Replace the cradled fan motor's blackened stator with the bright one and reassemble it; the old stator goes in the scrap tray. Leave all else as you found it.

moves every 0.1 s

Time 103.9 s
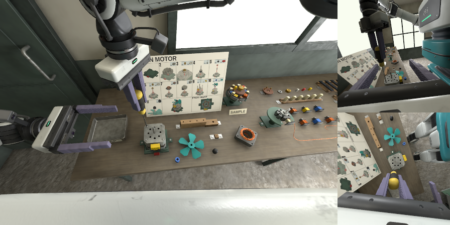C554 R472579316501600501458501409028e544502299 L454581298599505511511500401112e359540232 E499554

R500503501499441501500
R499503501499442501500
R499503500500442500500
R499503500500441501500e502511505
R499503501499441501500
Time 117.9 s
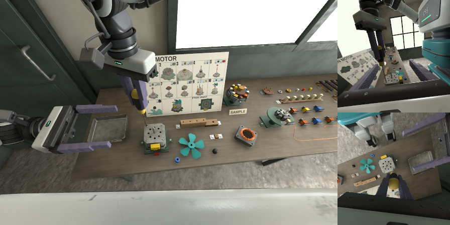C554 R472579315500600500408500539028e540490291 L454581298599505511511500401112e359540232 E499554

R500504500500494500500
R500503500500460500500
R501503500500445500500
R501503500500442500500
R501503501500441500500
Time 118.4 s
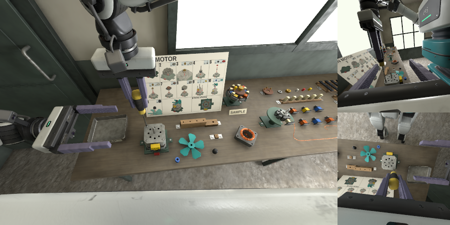C554 R472579315500600500400500496028e542495294 L454581298599505511511500401112e359540233 E499554

R500503501499441500500
R500503501499441500500
R500503501500441501500e506513508
R500503501500442501500
R500503501499442501500
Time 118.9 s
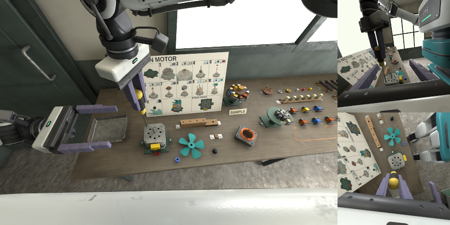C554 R473579316501600501468501405028e545502299 L454581298599505511511500401112e359540233 E499554

R500503501499441501500
R499503501499441501500
R499503500500441500500
R499503500500442500500e502511504
R499503500499442501500
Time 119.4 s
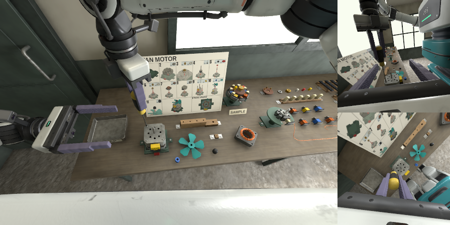C554 R472579316501600501569500428028e546508302 L454581298599505511511500401112e359540232 E499554

R499503500499441501500
R499503500499441500500
R499503500499442500500
R499503500499442500500e501509503
R499503499499441500500
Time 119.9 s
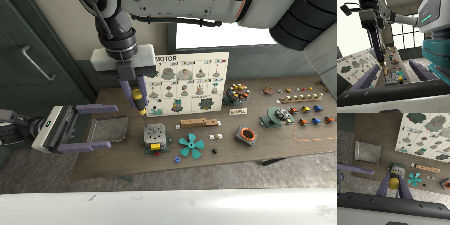C554 R472579316501600501598499517028e546513303 L454581298599505511511500401112e359540232 E499554

R500503499499441500500
R500503499499445500500
R500503500499466500500
R500503500499487500500
hold
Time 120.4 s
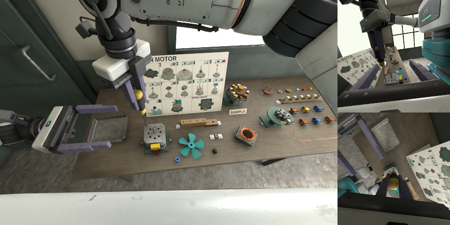C554 R472579316500600501552499585028e546517304 L454581298599505511511500401112e359540232 E499554

hold
R500500500499504501500
R500497500499513501500
R500497500499531500500
R500498499500549500500e500490497
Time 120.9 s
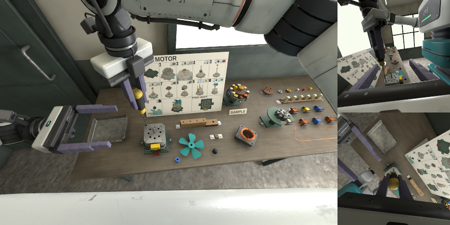C554 R472578316500600500571500570028e546516304 L454581298599505511511500401112e359540232 E499554

R501499500500557500500
R501499501500558500500
R501500501500558500500
R500500500500559500500
R500500500500559500500
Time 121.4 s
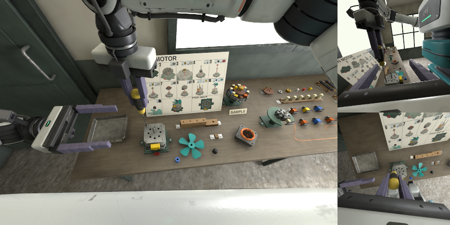C554 R472578316500600500595499468028e546511302 L454581298599505511511500401112e359540232 E499554

R500499500501558500500e502487495
R500500500501558500500
R500500499500559501500
R501500499500559501500
R500499500500559500500e498486493
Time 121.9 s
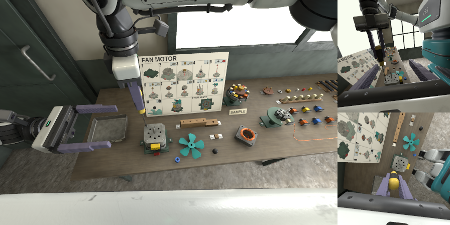C554 R473578316500600500513500401028e546505300 L454581298599505511511500401112e359540232 E499554

R500499500500559500500
R500500499500558500500
R500500499500558500500
R500499500500559500500e495485491
R500499500500559500500
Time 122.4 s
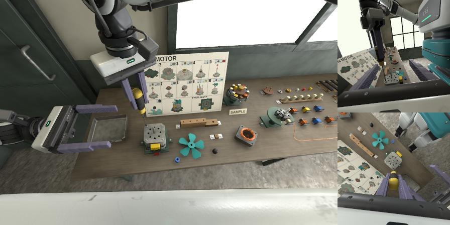C554 R473578315500600500416500446028e544497296 L454581298599505511511500401112e359540232 E499554

R499500500500559500500
R499500500500558500500
R500500500500556500500
R500503500500546500500e492488489
R500506500500530500500
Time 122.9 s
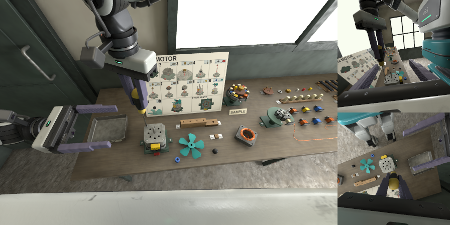C554 R472578315500600500408500538028e540490290 L454581298599505511511500401112e359540232 E499554

R500504499500494500500
R500503499500460500500
R500503500500445500500
R501503501500442500500
R501503501499441500500
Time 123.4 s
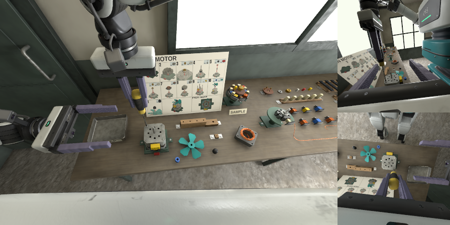C554 R472579315500600501401501485028e542494294 L454581298599505511511500401112e359540232 E499554

R500503501499441500500
R500503501500441500500
R500503501500441501500e506512508
R500503501499442501500
R500503501499442501500
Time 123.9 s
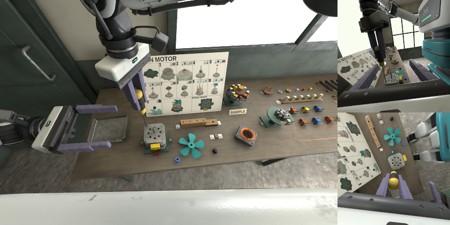C554 R473579316501600500458501409028e544502299 L454581298599505511511500401112e359540233 E499554

R500503501500441501500
R499503500500441501500
R499503501499441500500
R499503501499441500500
R499503500499442501500e502510504
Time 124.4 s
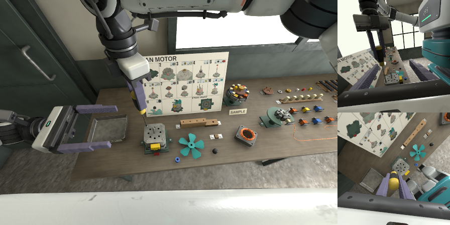C554 R473579316501600501570500428028e546509302 L454581298599505511511500401112e359540232 E499554

R499503500499442501500
R499503500499441501500
R499503499499441500500
R499503499499442500500
R499503499499442500500
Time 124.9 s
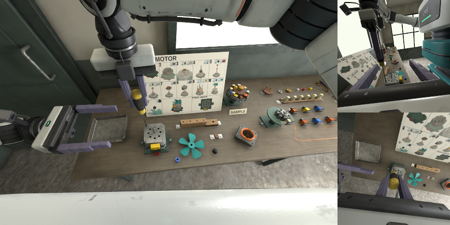C554 R472579316501600501598499518028e546513303 L454581298599505511511500401112e359540232 E499554

R500503499499441500500
R500503499499445500500
R500503500499466500500
R500503500499487500500
Re502499500
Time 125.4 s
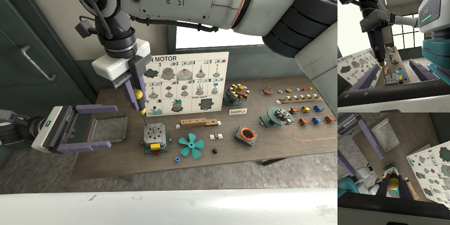C554 R472579316500600501552499585028e546517304 L454581298599505511511500401112e359540232 E499554

hold
hold
R500498500499506500500
R501493500499516500500
R502493500500533501500
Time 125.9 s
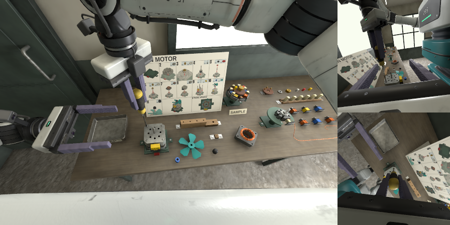C554 R472578316500600500561500579028e546515304 L454581298599505511511500401112e359540232 E499554

R503497500500549500500
R505499501500556500500
R507499502500557500500
R510500502500557500500e510489497
R511500501500557500500e511486496
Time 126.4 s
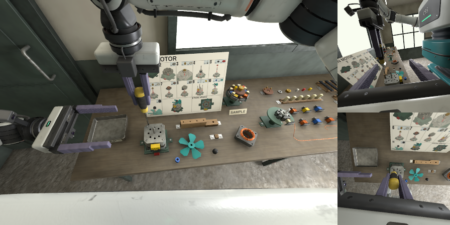C554 R475577316500600500599500489028e549511303 L454581298599505511511500401112e359540232 E499554

R512499501500558500500e511489497
R512499501500558500500e512490497
R513500501500557500500e512489496
R513500501500557500500e511488495
R512500501500558500500e510487494
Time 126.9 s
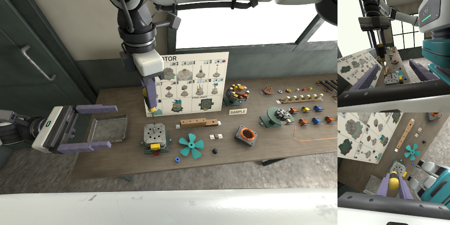C554 R482577317500600500535500406028e555504301 L454581298599505511511500401112e359540232 E499554

R511500501500558500500e509487494
R510499501500557500500e507486493
R509499500500557500500e505485492
R507500500500557500500e502485492
R505500501500557500500
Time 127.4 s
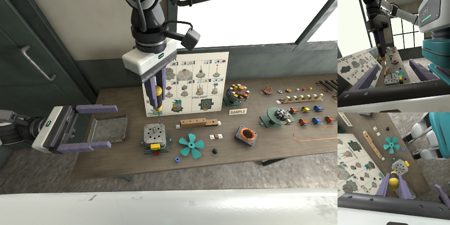C554 R487577317500600500441500419028e559496297 L454581298599505511511500401112e359540232 E499554

R503500500500558500500
R501500499500558500500
R500501500500557499500
R499501500500557499500e488484488
R499501500500557500500
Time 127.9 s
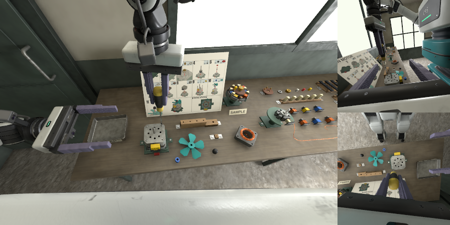C554 R488577317500600500404500526028e555489291 L454581298599505511511500401112e359540232 E499554

R500501500501557500500
R500501500500558500500
R500501500500554500500
R500500501500533500500
hold
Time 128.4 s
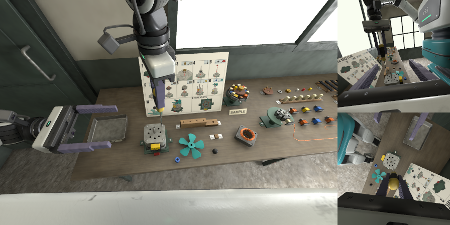C554 R488578317500600500465500594028e550482285 L454581298599505511511500401112e359540232 E499554

R500499500500501500500
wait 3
R500500500
hold
hold
R500506500
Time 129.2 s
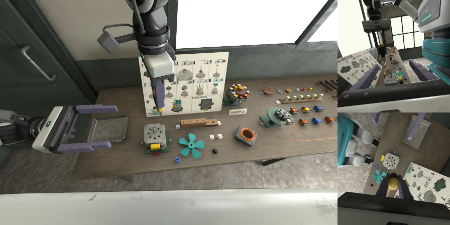C554 R488578317500600500465500594028e550482285 L454581298599505511511500401112e359540232 E499554

R500510500500496500500
R500507500500476500500
R500505500500454500500e508512511
R500504500499443500500
R500504500499441500500
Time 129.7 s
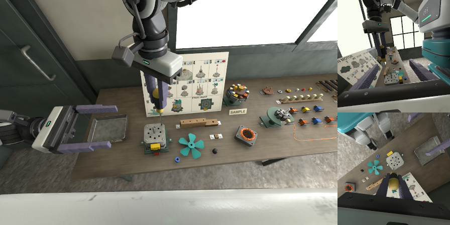C554 R488579317501600500413501550028e552486289 L454581298599505511511500401112e359540233 E499554

R501504500499441501500
R501504500499441501500
R501504500500440501500
R500503500500440501500e509515510
R500503501499441501500
